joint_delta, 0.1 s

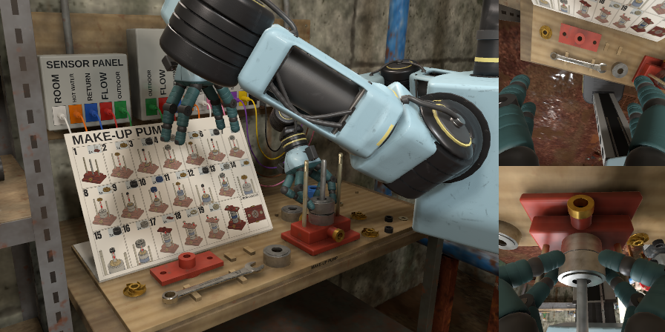R joints 97 25 -109 85 -51 87 -22, 394 -61 98, -53 13 -84, -25 -97 0, 30, tips 18 -23 109, 19 23 109, -19 33 132, -19 -34 132. L joints 136 48 -115 97 -60 98 -46, 454 233 308, 0 0 -100, 0 -100 0, 112, tips 19 66 131, 19 -66 131, -19 -66 131, -19 66 131. Torso joints 647. Base. Camera -110 757 464, 63 -73 -28, -76 -65 0

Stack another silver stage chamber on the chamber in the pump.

R502500501501500501501499t500500500i500500500m500483497r500516498 L500499500499500500499500 B500500500
